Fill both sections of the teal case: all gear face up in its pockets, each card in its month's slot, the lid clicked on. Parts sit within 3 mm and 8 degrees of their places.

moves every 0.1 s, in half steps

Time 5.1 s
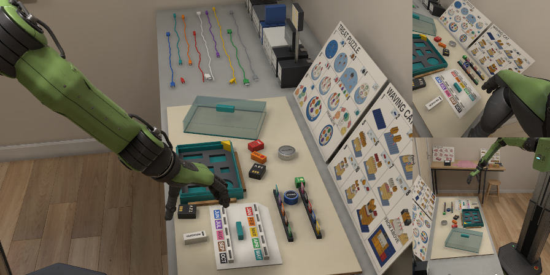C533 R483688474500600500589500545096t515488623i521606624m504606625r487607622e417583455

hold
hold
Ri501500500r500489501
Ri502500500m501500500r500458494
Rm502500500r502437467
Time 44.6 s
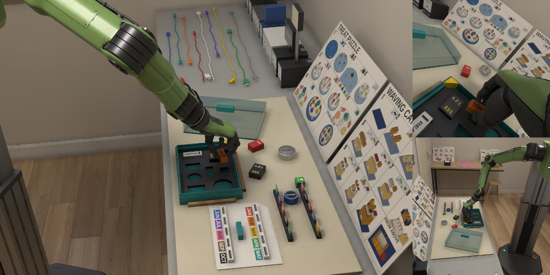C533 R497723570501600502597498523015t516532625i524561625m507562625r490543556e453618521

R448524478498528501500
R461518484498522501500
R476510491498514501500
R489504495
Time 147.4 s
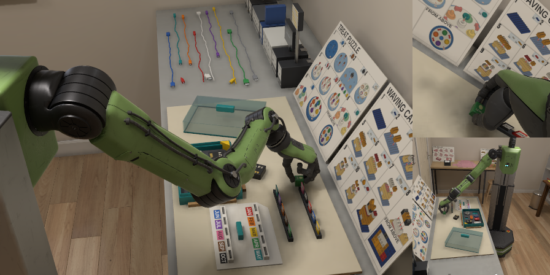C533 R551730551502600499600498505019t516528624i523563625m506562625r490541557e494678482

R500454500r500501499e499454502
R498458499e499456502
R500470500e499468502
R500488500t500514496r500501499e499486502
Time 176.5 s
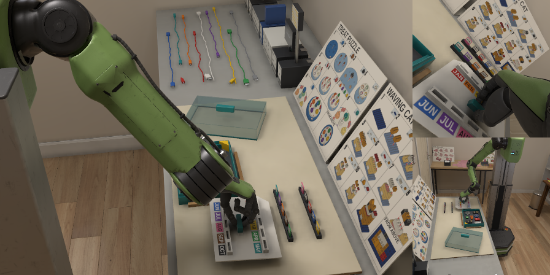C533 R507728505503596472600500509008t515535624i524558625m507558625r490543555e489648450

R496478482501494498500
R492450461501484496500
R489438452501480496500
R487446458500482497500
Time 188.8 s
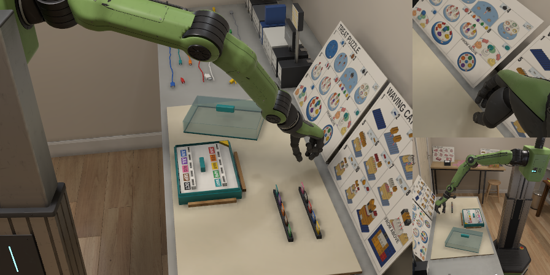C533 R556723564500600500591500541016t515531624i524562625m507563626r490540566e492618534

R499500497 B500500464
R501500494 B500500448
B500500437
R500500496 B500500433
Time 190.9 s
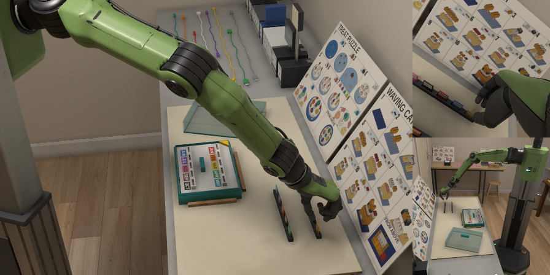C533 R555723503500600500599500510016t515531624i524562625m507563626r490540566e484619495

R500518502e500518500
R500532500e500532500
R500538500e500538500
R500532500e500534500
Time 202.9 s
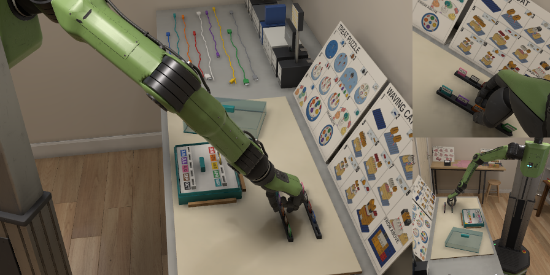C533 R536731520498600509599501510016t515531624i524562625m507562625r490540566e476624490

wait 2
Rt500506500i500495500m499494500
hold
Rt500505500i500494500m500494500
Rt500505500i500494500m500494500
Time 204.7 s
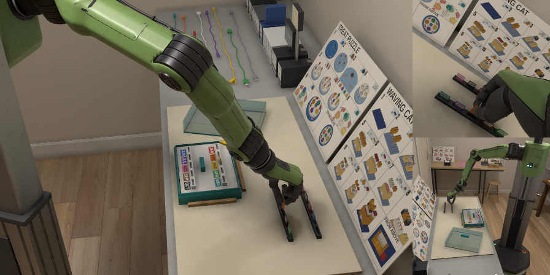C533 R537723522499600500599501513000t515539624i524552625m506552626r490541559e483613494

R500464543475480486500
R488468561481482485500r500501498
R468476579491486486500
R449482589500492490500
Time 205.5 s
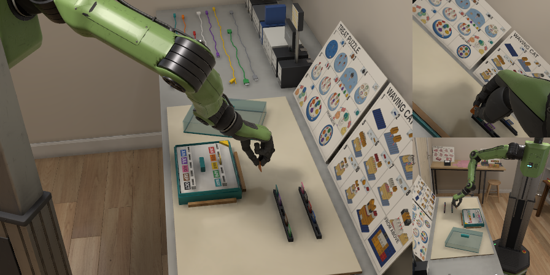C533 R521715552513599494596489524000t515539624i524552625m506552626r490542556e482618496

R425494583515506506500
R424496581514506509500
R423502577514508511500
R429510566513510513500
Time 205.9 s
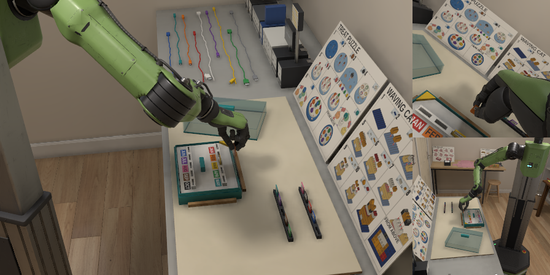C533 R505714570507600504598492518000t515539624i524552625m506552626r490542556e471637495

R441518550511510515500
R460520532508508512500
R478514514503506507500
R491506504
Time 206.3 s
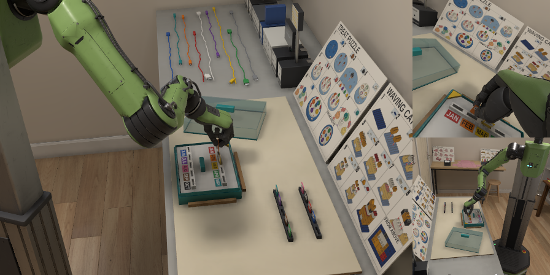C533 R496717578500600509599499512000t515539624i524552625m506552626r490542556e462650498

hold
hold
hold
R500482500500500498500
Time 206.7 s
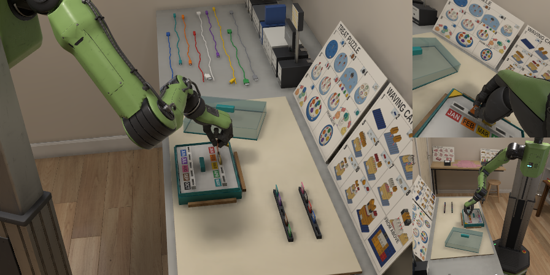C533 R496717578499600509599499512000t515539624i524552625m506552626r490542556e461650499

R502464500501500494500
R502464498501500494500
R500474498501500496500
R498484500
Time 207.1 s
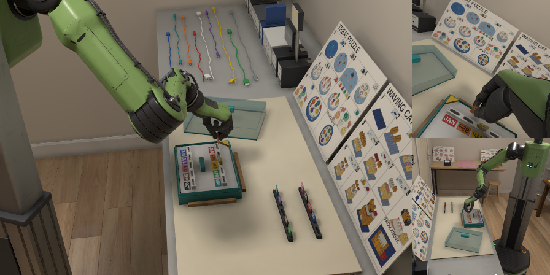C533 R496711577503599510599496512000t515539624i524552625m506552626r490542556e465645497

hold
R500498500
hold
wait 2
R500504500500500500500
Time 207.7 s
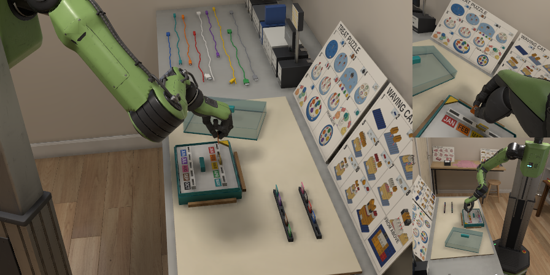C533 R496710577503599510599496512000t515539624i524552625m506552626r490542556e466645497

R500518502e500518500
R500534502e500536500
R498548500e498546500
R498550500e498548500
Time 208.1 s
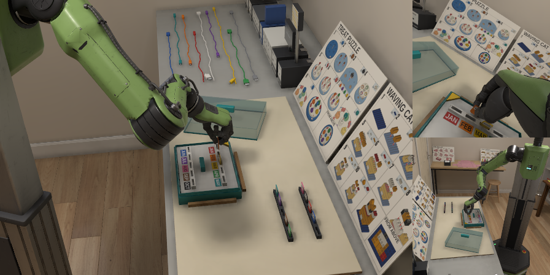C533 R496717578503599510599496512000t515539624i524552625m506552626r490542556e466651497

R498546500e500546500
R500530502e504534499
R500512502
R500502500
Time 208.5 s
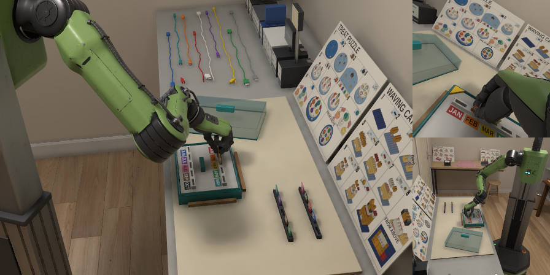C533 R496723578503599510599496512000t515539624i524552625m506552626r490542556e466658497

hold
hold
Rr500501500
Rt501504499i499498500m500497499
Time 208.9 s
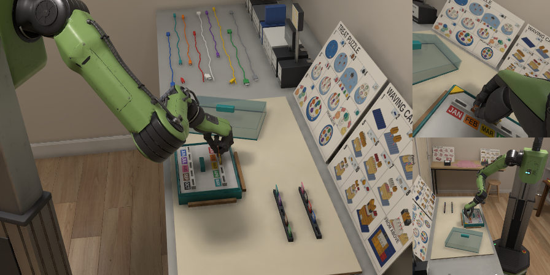C533 R496723577503599510599496512000t515539624i524552625m506552626r490543556e466658497

Rt500499500i500501500m500501500r500499500
Rt500498500i500502500m500502500r500499500
Rt500497500i500503500m500503500
Rt500497500i500504500m500504500
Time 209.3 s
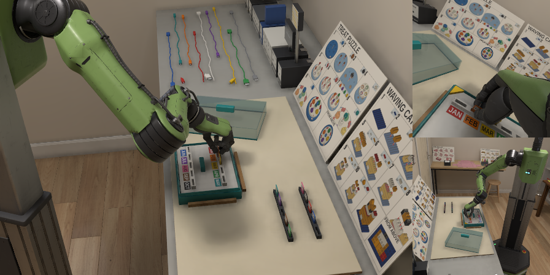C533 R496723577503599510599496512004t515536624i524555626m507555626r490542556e466658497

Rt500494500i500507500m500508500r500499503
Rt500496500r500499505
Rr500499505
Rr500499506
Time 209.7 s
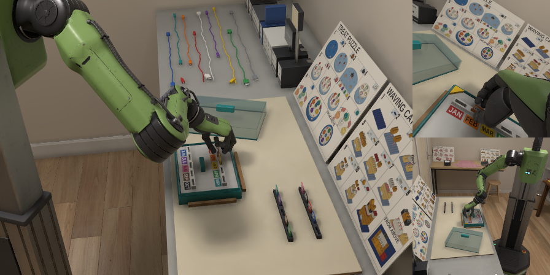C533 R496723577503599510599496512015t515532624i524561626m507562626r490541561e466658497

hold
Rr500500503
Rr500500502
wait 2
R500498500
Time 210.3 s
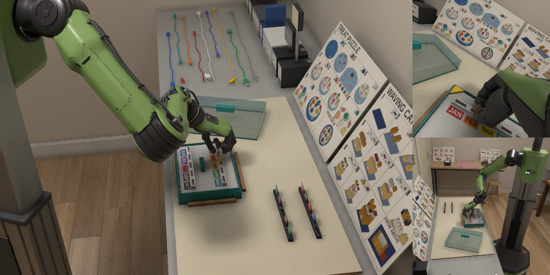C533 R496723577503599510599496512015t515532624i524562626m507562626r490540566e466658497

R500488500e500490500
R500474500e500476500
R500466500e500466500
R500472500e500472500
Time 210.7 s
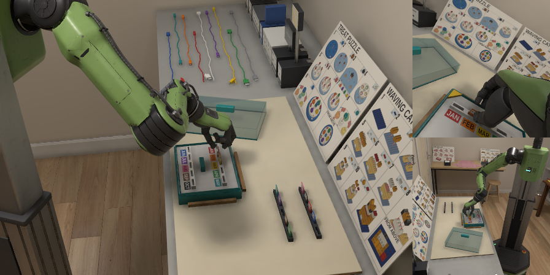C533 R496718577503599510599496512015t515532624i524562626m507562626r490540566e466654497

R500486500
hold
hold
R530496484497494493500t500499500i500501500
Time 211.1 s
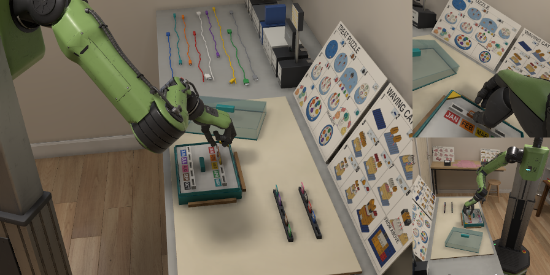C533 R497717577504599510599495512015t515532624i524562626m507562626r490540566e466652497

R563492467495490487500
R582498455495488487500
R585506450494490490500
R585512444493492494500
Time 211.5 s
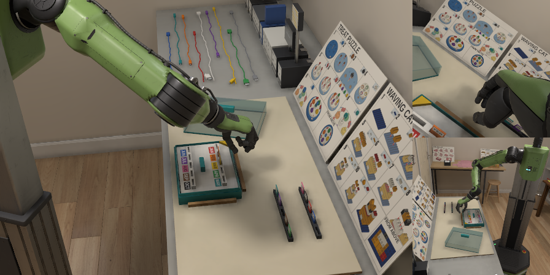C533 R514718567511599506597488520016t515531624i524562626m507562626r490540566e477636496

R581516441495494497500
R576518435496498501500
R573520431497500503500
R572518428501502506500
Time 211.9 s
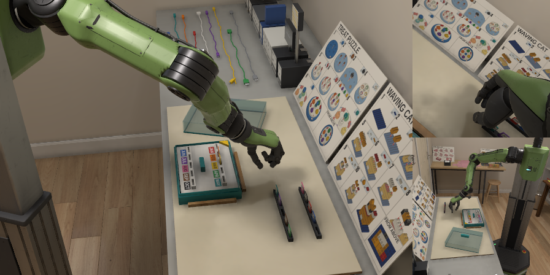C533 R530722553510599504597489523016t515531624i524562626m507562626r490540566e485623498

R571516424502504509500
R567510423502506509500
R566504419504508509500
R564496418504510509500
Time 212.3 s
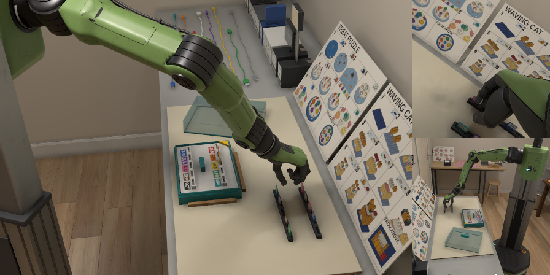C533 R544724537503600507598496518016t515531624i524562626m507562626r490540566e487617500

R558490419505510507500
R547488431505510507500
R535488446505510505500
R520490468503506503500
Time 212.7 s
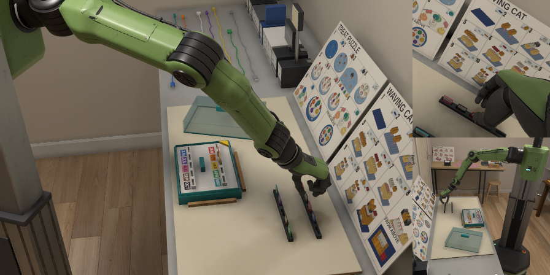C533 R553721523499599510599500511016t515531624i524562626m507562626r490540566e487616500

R507496485
R501498496
hold
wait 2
R500504500
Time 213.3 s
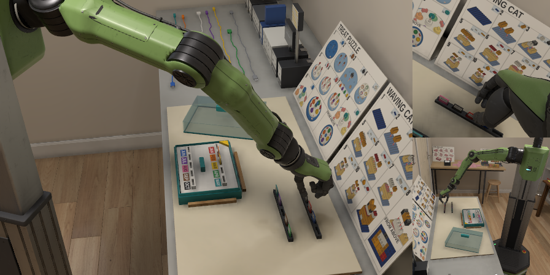C533 R553721522499599510599500511016t515531624i524562626m507562626r490540566e487616500

R500518500e500518500
R500534500e500534500
R500544502e500544500
R500542502e500542500
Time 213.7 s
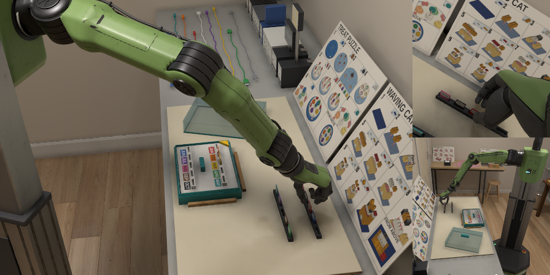C533 R553727522499599510599500511016t515531624i524562626m507562626r490540566e487622500

R500530500e502530500
R500512500
hold
hold
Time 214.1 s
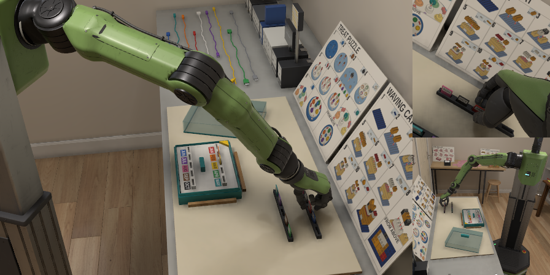C533 R553731522499599510599500511016t515531624i524562626m507562626r490540566e487626500

hold
hold
Rt500505500i500494500m500494500
hold
Rt500505500i500493500m500494500
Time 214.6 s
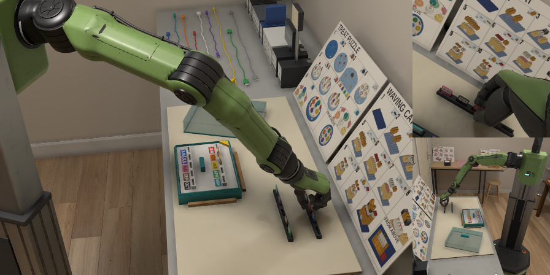C533 R553731522499599510599500511009t515534624i524558626m507558626r490540566e487626500

Rt500505500i500493500m500494500
Rt500505500i499494500m500494500
Rt500505500i499496499m500496499
Rt500503499i499496499
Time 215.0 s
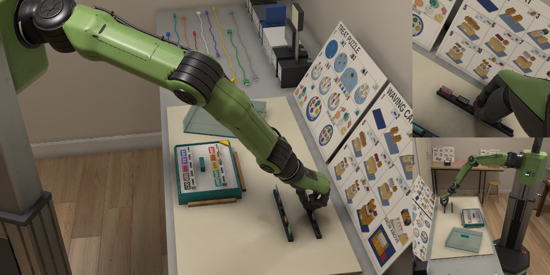C533 R553731522499599510599500511000t515538625i524552626m507553626r490540566e487626500

Rt501507497i499495498m499496497r500500498
Rt501509496m499495497r500500497
Ri499495498m499496498r500500497
Rr500500497
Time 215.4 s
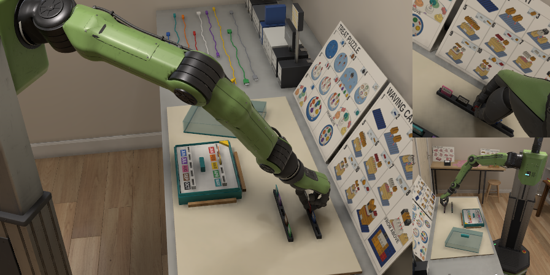C533 R553731522499599510599500511000t515539624i524552626m506552625r490540563e487626500

R498496500r500500497
R498486500r500500497e502486500
R500470500e502470500
R500454502r500501497e505454505
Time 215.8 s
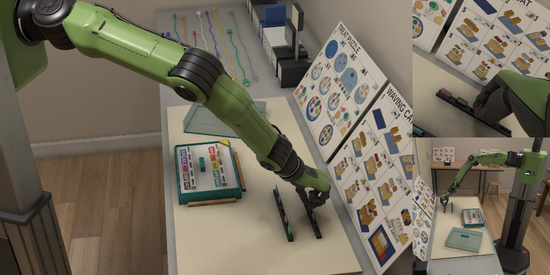C533 R554728522499599510599500511000t515539624i524551626m506552625r490540560e487623500

R498446500e505446507
R496450499e503448503
R496460499r500501498e495462495
R498476500e495478495
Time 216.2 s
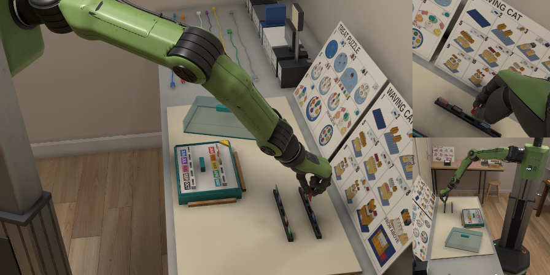C533 R553718523499599510599500511000t515539624i524551626m506552625r490541557e487613500

hold
Rr499501499
hold
hold
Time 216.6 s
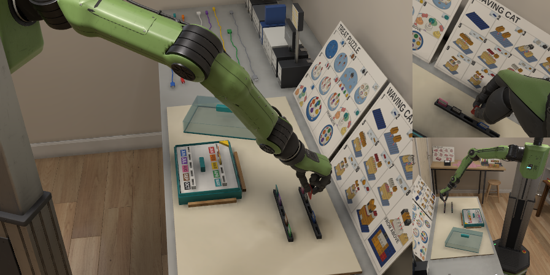C533 R553717522499599510599500511000t515539624i524551626m506552625r489543555e487612500

R497500505
R481508530499498496500
R463516561500494492500
R449518579498492491500
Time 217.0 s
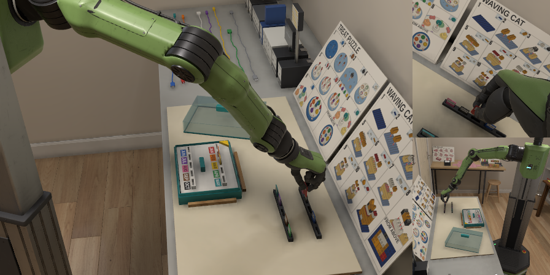C533 R551718526501600510599498512000t515539624i524551626m506552625r489543555e487613499

R442516583498494491500
R438510582500496492500
R436504580500498492500
R435500577501498494500
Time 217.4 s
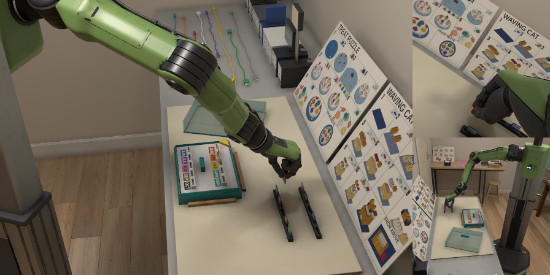C533 R538721546508599509598491516000t515539624i524551626m506552625r489543555e484620497

R433496577501498496500
R432490575501500496500
R432486575
R430482570502502498500
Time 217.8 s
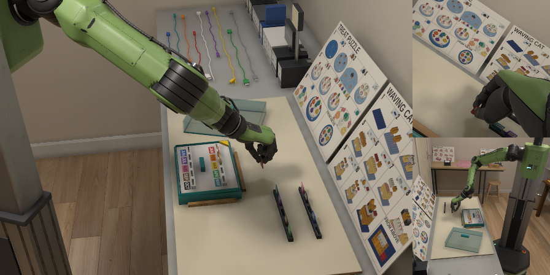C533 R524719562511599509598488516000t515539624i524551626m506552625r489543555e478630496

R429478570502504500500
R429474568502504502500
R427472565501502504500
R428470562501502506500
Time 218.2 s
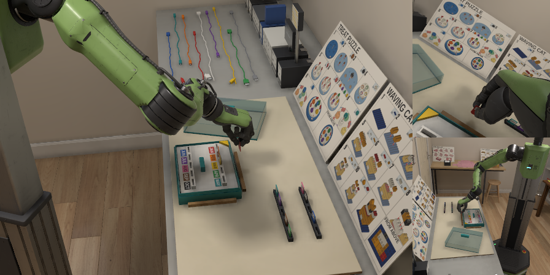C533 R511715574510599510598489513000t515539624i524551626m506552625r489543555e471643498

R429470560502502509500
R441474550502502509500
R455480537
R472488522501500504500
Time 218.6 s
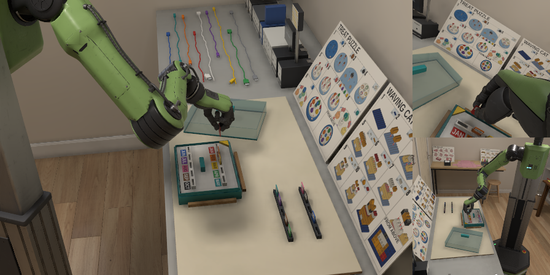C533 R497708586505599511599494512000t515539624i524551626m506552625r489543555e464654504

R488496509
hold
hold
R500494502
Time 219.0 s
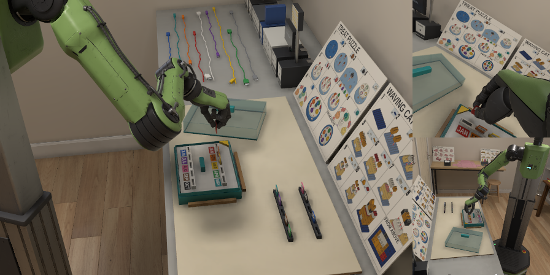C533 R495708588504599511599495512000t515539624i524551626m506552625r489543555e463655504

R500488502
hold
R500496500500500500500
hold
hold
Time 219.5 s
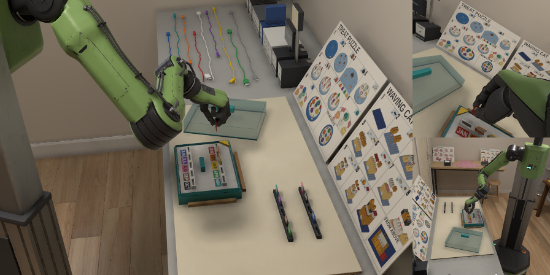C533 R495706588505599511599494512000t515539624i524551626m506552625r489543555e464655505

hold
R500504500
R500518500e500518502
R500534500e500536502
R500548500e498548502
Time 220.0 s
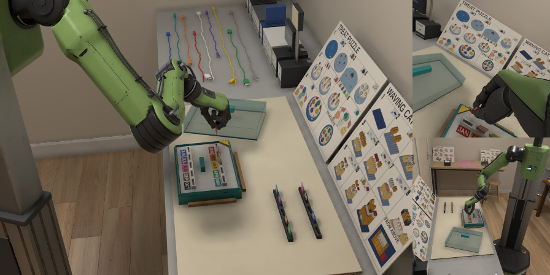C533 R495710588504599511599494512000t515539624i524551626m506552625r489543555e464658505

R500554502e496550501
R498554502e496550501
R498546500e498548502
R498534500e504542501
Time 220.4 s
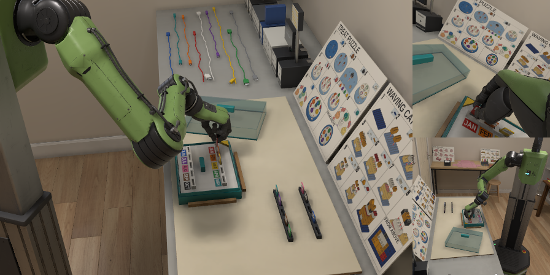C533 R495721588504599511599495512000t515539624i524551626m506552625r489543555e463669505

R500520500e504528501
R500506500t500508498i498495498e502512500
hold
hold
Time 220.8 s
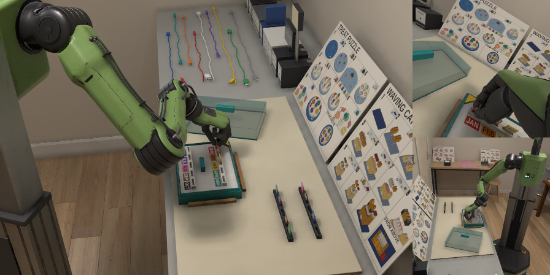C533 R495723588505599511599494512000t514539624i524551626m506552625r489543555e464672505

hold
R500500500500500500500m500497498
Rt500503499i500498499m500499499
Rt500499500i500501500m500501500
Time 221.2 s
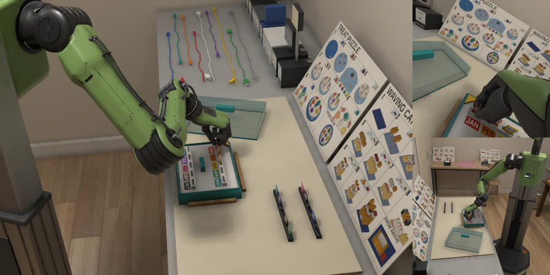C533 R495723588505599511599494512000t514539624i524552626m506552625r489543555e464672505

Rt500498500i500502500m500502500
Rt500497500i500503500m500503500
Rt500496500i500504500m500504500
Rt500494500i500509500m500507500r500499503
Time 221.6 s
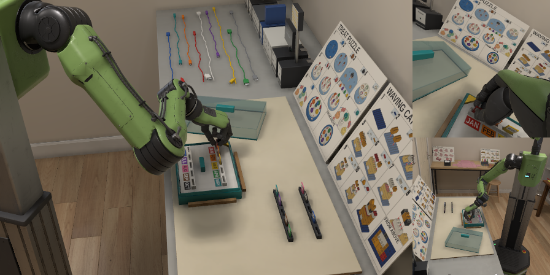C533 R495723588505599511599494512004t514536624i524554626m506555625r489543555e464672505

Rt501497500i500507500m500506500r501498506
Rr501498508
Rt501500500
Rr500500504
